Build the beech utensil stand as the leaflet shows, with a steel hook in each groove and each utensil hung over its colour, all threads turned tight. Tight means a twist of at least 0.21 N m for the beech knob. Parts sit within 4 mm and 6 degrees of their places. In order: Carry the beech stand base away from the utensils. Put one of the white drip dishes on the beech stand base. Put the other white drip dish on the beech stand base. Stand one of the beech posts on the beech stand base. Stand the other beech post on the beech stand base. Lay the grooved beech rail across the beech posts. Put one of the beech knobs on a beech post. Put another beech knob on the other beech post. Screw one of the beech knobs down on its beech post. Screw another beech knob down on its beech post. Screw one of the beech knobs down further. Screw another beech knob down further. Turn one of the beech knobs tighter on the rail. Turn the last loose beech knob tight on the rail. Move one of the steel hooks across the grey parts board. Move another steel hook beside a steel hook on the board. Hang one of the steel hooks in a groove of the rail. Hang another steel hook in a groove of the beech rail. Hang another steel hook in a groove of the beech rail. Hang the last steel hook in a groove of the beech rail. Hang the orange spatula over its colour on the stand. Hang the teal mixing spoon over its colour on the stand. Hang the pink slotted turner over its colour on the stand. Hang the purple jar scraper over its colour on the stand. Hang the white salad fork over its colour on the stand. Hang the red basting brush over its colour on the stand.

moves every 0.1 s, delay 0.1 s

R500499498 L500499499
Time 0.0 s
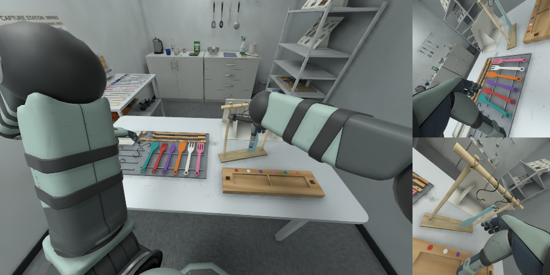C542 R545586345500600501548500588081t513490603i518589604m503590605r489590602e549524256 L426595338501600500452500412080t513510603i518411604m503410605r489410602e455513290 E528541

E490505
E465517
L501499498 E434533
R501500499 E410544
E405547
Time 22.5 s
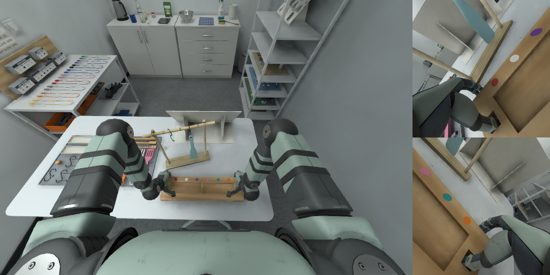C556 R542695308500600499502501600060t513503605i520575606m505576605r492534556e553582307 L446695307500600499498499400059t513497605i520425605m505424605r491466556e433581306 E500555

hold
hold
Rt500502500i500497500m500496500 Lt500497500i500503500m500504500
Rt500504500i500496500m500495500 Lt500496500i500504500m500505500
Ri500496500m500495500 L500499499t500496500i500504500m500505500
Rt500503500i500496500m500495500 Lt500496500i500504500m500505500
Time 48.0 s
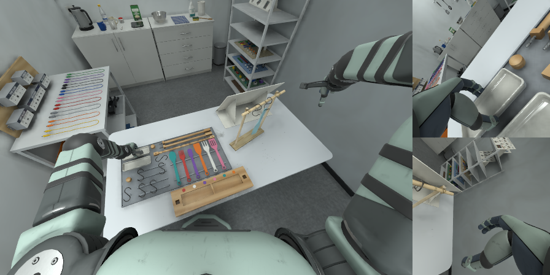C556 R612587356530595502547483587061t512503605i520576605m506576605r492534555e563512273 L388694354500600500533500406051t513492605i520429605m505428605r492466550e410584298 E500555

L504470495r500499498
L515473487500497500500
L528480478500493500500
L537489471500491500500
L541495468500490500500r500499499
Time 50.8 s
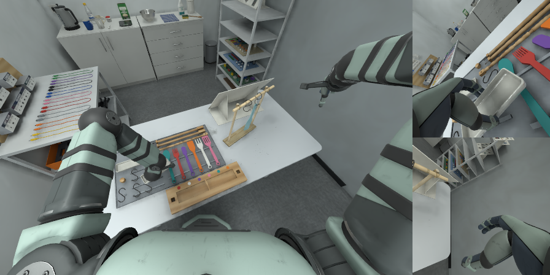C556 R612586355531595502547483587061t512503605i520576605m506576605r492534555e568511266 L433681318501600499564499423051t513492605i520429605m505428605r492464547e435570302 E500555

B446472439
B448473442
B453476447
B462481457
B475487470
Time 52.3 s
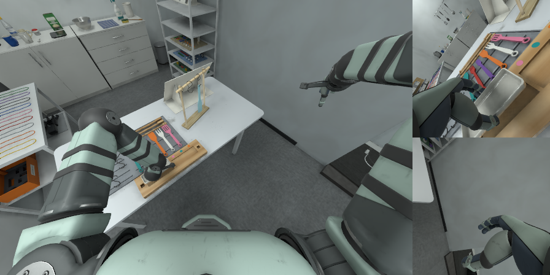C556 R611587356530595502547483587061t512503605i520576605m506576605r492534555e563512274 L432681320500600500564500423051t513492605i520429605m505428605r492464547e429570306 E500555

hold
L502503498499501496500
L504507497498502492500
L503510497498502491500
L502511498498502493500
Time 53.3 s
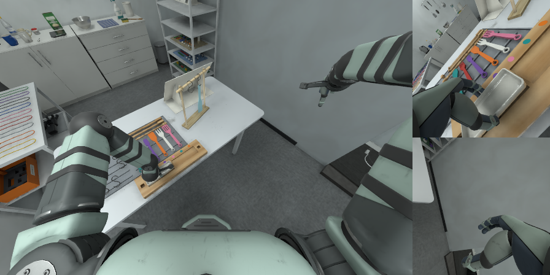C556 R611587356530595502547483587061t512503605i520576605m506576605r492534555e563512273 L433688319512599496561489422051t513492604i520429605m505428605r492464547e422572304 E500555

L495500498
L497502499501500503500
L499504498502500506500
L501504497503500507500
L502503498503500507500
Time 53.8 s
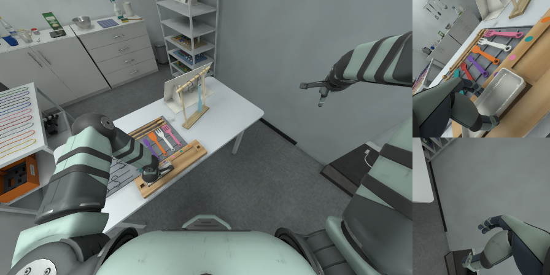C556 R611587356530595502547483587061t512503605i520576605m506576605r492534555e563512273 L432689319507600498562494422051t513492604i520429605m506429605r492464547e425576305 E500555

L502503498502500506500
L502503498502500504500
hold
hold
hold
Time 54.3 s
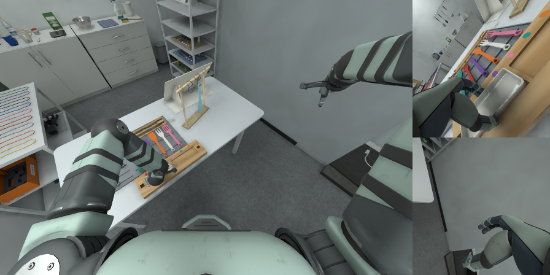C556 R611587356530595502547483587061t512503605i520576605m506576605r492534555e563512273 L433690319500600502562501422050t513492604i520428605m505428605r492464547e430580306 E500555

L500500499500500501500t500487499i499507500m500506499
Lt500496500i500502500m500502500
Lt500501500i500499500m500499500
hold
Lt500501500i500499500m500499500
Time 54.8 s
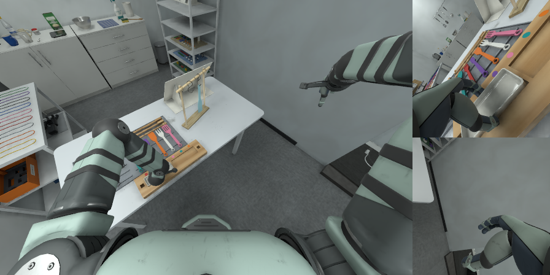C556 R611587356530595502547483587061t512503605i520576605m506576605r492534555e563512274 L433691319499600501562502422054t513494604i520427605m506426605r492464547e431580306 E500555

Lt500501500i500499500m500499500
Lt500503500i500497500m500497500
Lt500507500i500494500m500494500r500501502
Lt500506500i500495500r500501504
Li500498500m500497500r500501504
Lt500501500m499500500r500501505
Lm500501500r500501504
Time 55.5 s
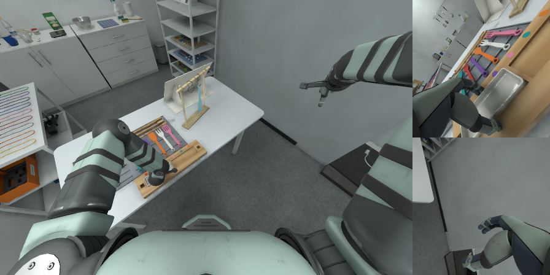C556 R611587356530595502547483587061t512503605i520576605m506576605r492534555e563512274 L433691319499600501562502422066t513500604i520421605m506421605r492465551e431580306 E500555

Lr500501504
hold
L500498499
L500493499
L498486499
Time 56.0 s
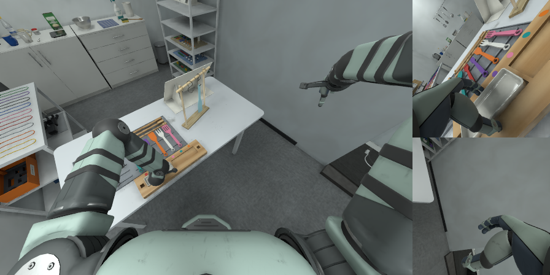C556 R611587356530595502547483587061t512503605i520576605m506576605r492534555e563512274 L433690319499600501562502422065t513500604i520422605m506422605r492466555e430579306 E500555

L493477499
L485471500
L469474502
L455482503
L448487504499499499500
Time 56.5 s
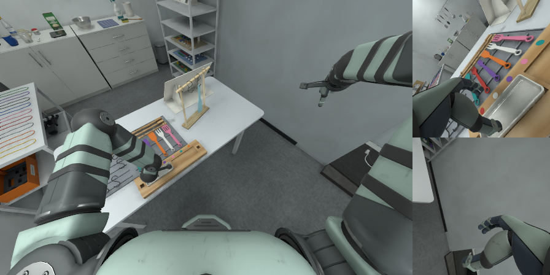C556 R611587356530595502547483587061t512503605i520576605m506576605r492534555e563512274 L423678320499600502562502422065t513500604i520422605m506422605r492466555e418565302 E500555

L448488504
L448487504
L448487504e467484475
L449487504
L449487504
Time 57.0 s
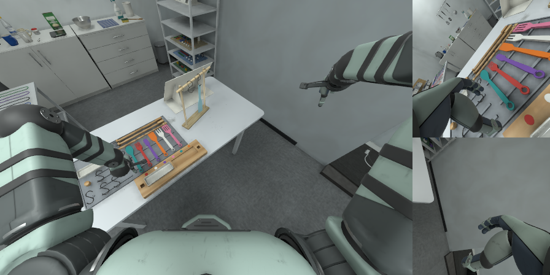C556 R612587356530595502547483587061t512503605i520576605m506576605r492534555e563512274 L395672323500600501563501422065t513500604i520422605m506422605r492466555e401555290 E500555

L449487505
L448487505500500500500
L449487504
L449487504
L449487504
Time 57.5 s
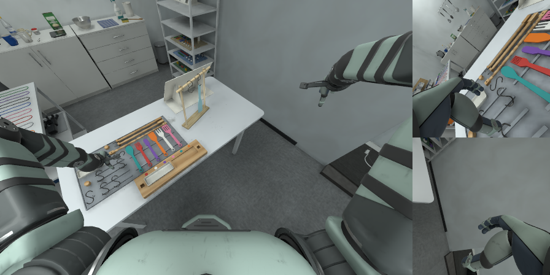C556 R612586356530595502547483587061t512503605i520576605m506576605r492534555e564512274 L368666326500600500563500422065t513500604i520422605m506422605r492466555e392552281 E500555

L449487504
L449487504
L449487504499500500500
L453487504
L459488504
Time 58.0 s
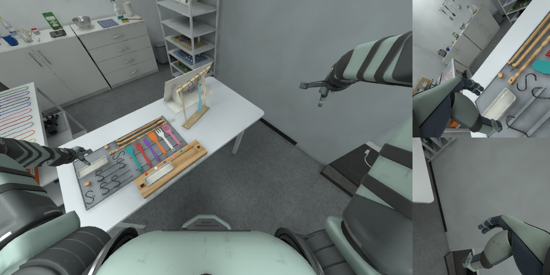C556 R612586356530595502547483587061t512503605i520576605m506576605r492534555e564512274 L340660329500600500563499422065t513500604i520422605m506422605r492466555e387558276 E500555

L470491502
L482494501
L492496500
hold
hold
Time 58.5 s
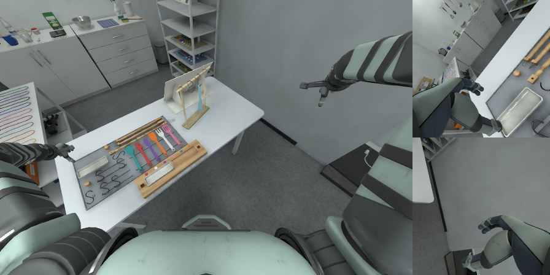C556 R612586356531595502547483587061t512503605i520576605m506576605r492534555e564512274 L329657330500600500563499422065t513500604i520422605m506422605r492466555e385563275 E500555

hold
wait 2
L502498499
L503498499
hold
hold
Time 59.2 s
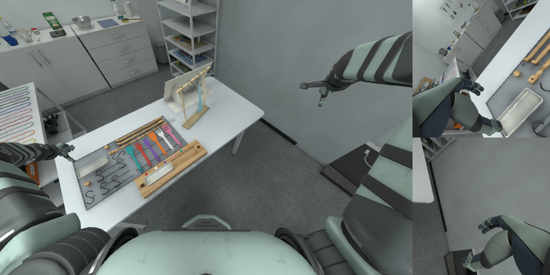C556 R612586356530595502547483587061t512503605i520576605m506576605r492534555e564512274 L329657330500600500563500422065t513500604i520422605m506422605r492466555e385563275 E500555

hold
R501501499 L501501499
R501507498e500508502 L501506499e500508500
R501515498e500517502 L501513498e500515500
R501522499e500523502 L501520498e500522501
R501526499e500525504 L501525499e501527502
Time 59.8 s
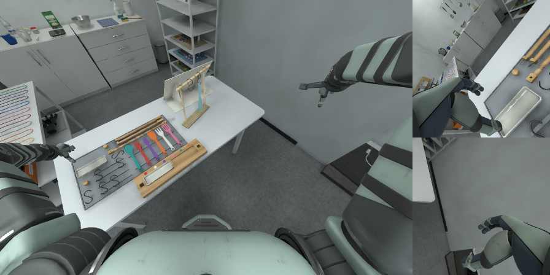C556 R612587356531595502547483587061t512503605i520576605m506576605r492534555e564512274 L329657330500600500563500422065t513500604i520422605m506422605r492466555e385563275 E500555

R501525499e500524504 L501524500e500527502
R502523499e500523503 L501522499e500524501
R502520499e500522502 L501519499e500522501
R501519498e500522501 L501518498e501521501
R501520498e500522501 L501519499e501521501
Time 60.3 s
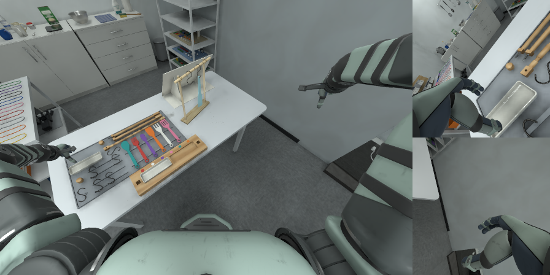C556 R612588356531595502547483587061t512503605i520576605m506576605r492534555e564513274 L329658330500600500563500422065t513500604i520422605m506422605r492466555e385564275 E500555

R501521498e500523502 L502520499e501522501
R501520499e500523502 L501519499e501521501
R501516499e499521500 L501515499e501518500
R501509499e499515500 L501508499e501511500
Le501505501
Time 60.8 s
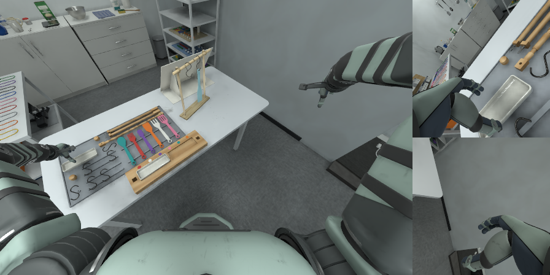C556 R612587356531595502547483587061t512503605i520576605m506576605r492534555e564512274 L329657330500600500563500422065t513500604i520422605m506422605r492466555e385563275 E500555

hold
hold
hold
hold
L501504500
L501510500
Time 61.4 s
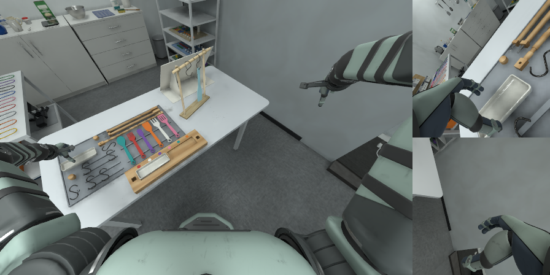C556 R612586356531595502547483587061t512503605i520576605m506576605r492534555e564512274 L329657330500600500563500422065t513500604i520422605m506422605r492466555e385564275 E500555

L501518501
L502522502500500501500
L501519501
L501513500
L501506499
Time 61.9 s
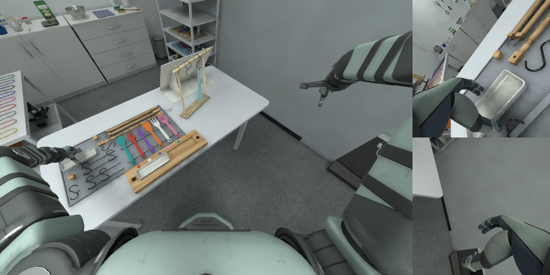C556 R612586356531595502547483587061t512503605i520576605m506576605r492534555e564512274 L329667331500600499563500423065t513500604i520422605m506422605r492466555e385573277 E500555

hold
hold
hold
Lt500496500i500503500m500502500
Lt500493500i500506500m500505500
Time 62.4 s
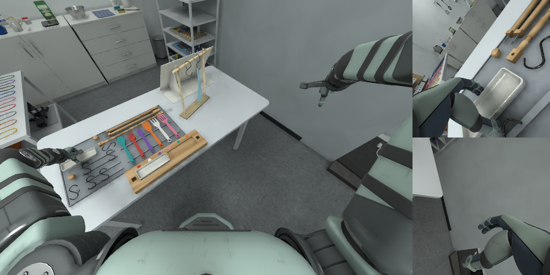C556 R612586356530595502547483587061t512503605i520576605m506576605r492534555e564512274 L329668331500600500563500423065t513500604i520422605m506422605r492466555e385574277 E500555

Li500506500
Lt500494500i500506500m500505500
Lt500494500i500501500m500505500
Lt500499500m500505500
Lt500497500i500502500m500501500
Lt500490500i500507500m500504499r500500499
Lt501482499i499509500m500507499r500500497
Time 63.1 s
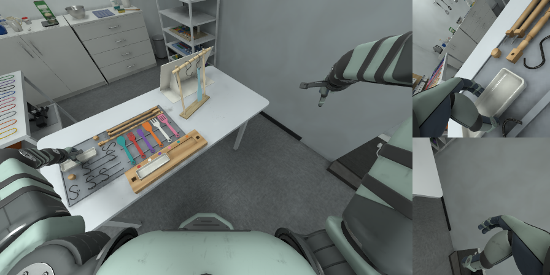C556 R612586356531595502547483587061t512503605i520576605m506576605r492534555e564512274 L329668331500600500563500423052t513493604i520428605m506428605r492466555e385574277 E500555

Lt501480498i499509500m500508499
Li499510500m499509499
Lr500500498
Lr500500498
Lr500500498
hold
L501497499r500500498
L501492499
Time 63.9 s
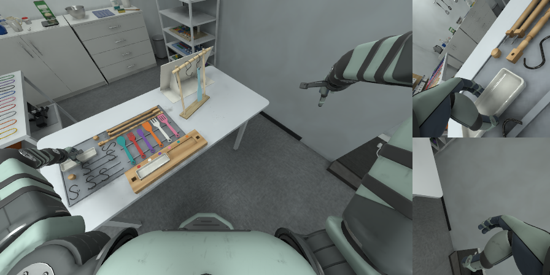C556 R612586356531595502547483587061t512503605i520576605m506576605r492534555e564512274 L329668331500600500563500423051t513492605i520428606m505428605r492466550e385574277 E500555

L502485499
L503474499r500499498
L508467500
L523470504
L538479507500500501500
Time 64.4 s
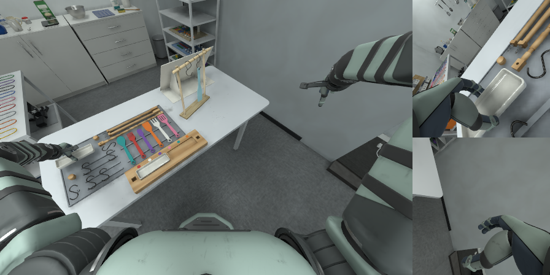C556 R612586356531595502547483587061t512503605i520576605m506576605r492534555e564512274 L333656332499600500563500422051t513492605i520428606m505428605r492465547e387560276 E500555

L549485509501500502500r500499500
L553490509
L554492510500499501500
L554492510500499501500e521482513
L555492510501500502500
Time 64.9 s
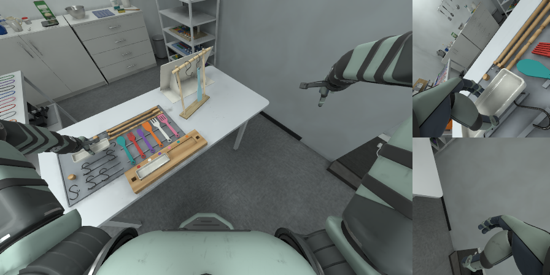C556 R612586356531595502547483587061t512503605i520576605m506576605r492534555e564512274 L360651337497600501564503423050t513492605i520428606m505428605r492464547e397545282 E500555

L555492509
L554493509500500501500
L555494510500500501500
L555495508
L555496507
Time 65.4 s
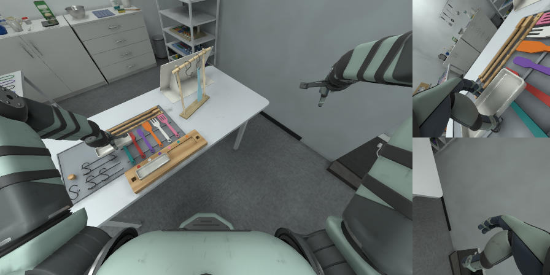C556 R612586356531595502547483587061t512503605i520576605m506576605r492534555e563512274 L389648342494600501563505423050t513492605i520428606m505428605r492464547e411538290 E500555

L555497507501500500500
L555498506
L554500505
L554501504t500482498m501509499
L555502504500500499500
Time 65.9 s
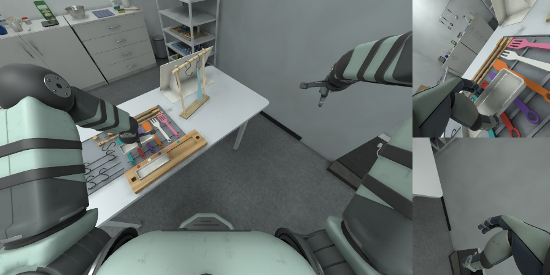C556 R611586356530595502547483587061t512503605i520576605m506576605r492534555e563512273 L418648345494600502563505422050t513492605i520429606m505428605r492464547e430538297 E500555

L554502503
L555503502499500498500
L554505501
L553506501500500498500
L553506500500501498500
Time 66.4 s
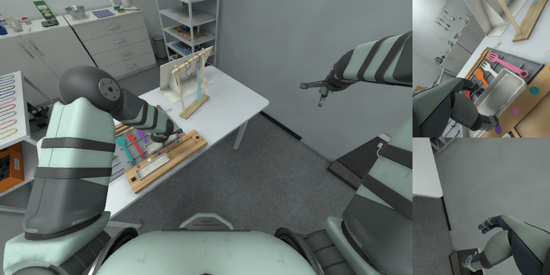C556 R611587356530595502547483587061t512503605i520576605m506576605r492534555e563512273 L447650346497600501563503422050t512492605i520429606m506428606r492464547e450542301 E500555

L550506500499501498500
L545506500499500498500
L532504500500500498500
L519502499
L508500499
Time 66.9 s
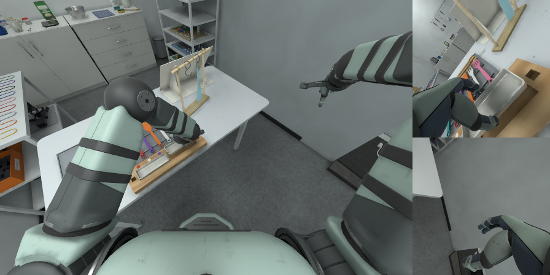C556 R611587356530595502547483587061t512503605i520576605m506576605r492534555e563512273 L467653347499600500563500422050t512492605i520429606m506428606r492464547e462547301 E500555

hold
Lt502481497m499509498
hold
hold
hold
